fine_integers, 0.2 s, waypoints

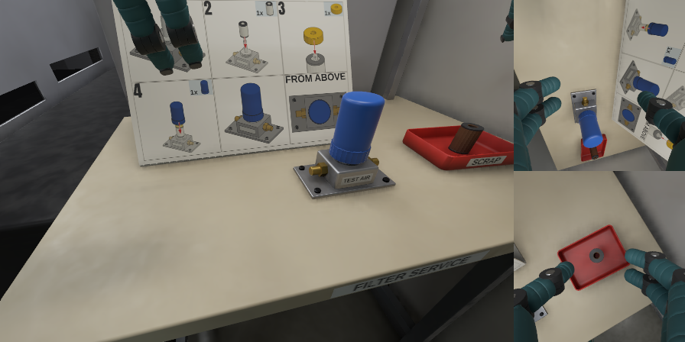R 553 -393 202, 38 -11 -92, -28 -96 0, 52, tips 0 -35 145, 12 34 147, -12 34 146. L 427 70 212, 30 -13 -94, 94 18 28, 79, tips 0 49 145, 12 -47 147, -12 -48 147. Base. Head 0 35. Camera 195 0 220, 82 0 -58, 0 -100 0
55265,-39325,20183,29902,-4224,6104,5158,0,-3478,14511,1152,3384,14655,-1152,3396,14638,42699,7038,21243,18188,21509,1411,7914,0,4852,14521,1152,-4734,14682,-1152,-4809,14659,0,0,0,-6,6178

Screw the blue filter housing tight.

55280,-39369,20157,29894,-4229,6097,5173,0,-3496,14511,1151,3397,14650,-1152,3411,14633,42521,7508,21292,17998,21680,1354,7977,0,4796,14588,1152,-4833,14676,-1151,-4824,14665,24,-47,2,-12,6173
